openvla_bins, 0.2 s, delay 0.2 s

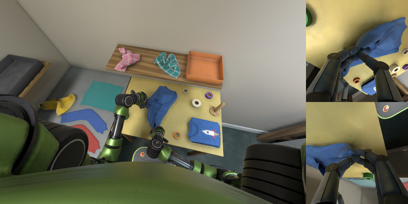R 8 201 826, -20 8 98, -61 77 -19, 0, tips 0 -1 141, 12 6 145, -12 4 143. L -57 15 831, 19 31 93, 75 -66 6, 0, tips 0 8 146, 12 -5 147, -12 -6 147. Base. Camera 876, 0 -46 -89

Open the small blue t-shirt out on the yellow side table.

128 128 128 128 128 128 0 128 128 128 128 128 128 128 128 128 119 142 125 128 126 124 0 128 128 128 128 128 128 128 128 128 128 128 128
